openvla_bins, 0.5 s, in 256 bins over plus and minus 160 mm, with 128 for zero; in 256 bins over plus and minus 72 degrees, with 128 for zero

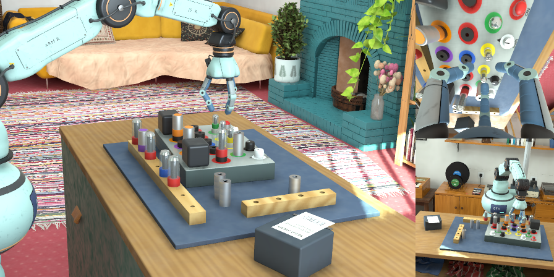R 43 -91 1849, 0 96 29, 100 2 -5, 46, tips 0 -31 147, 27 16 146, -27 16 147. Base. Camera 646, 1 -95 -31

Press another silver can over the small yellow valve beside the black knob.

128 139 36 128 128 128 82 128 128 128 128 128 128 128 128 128 128 128 128
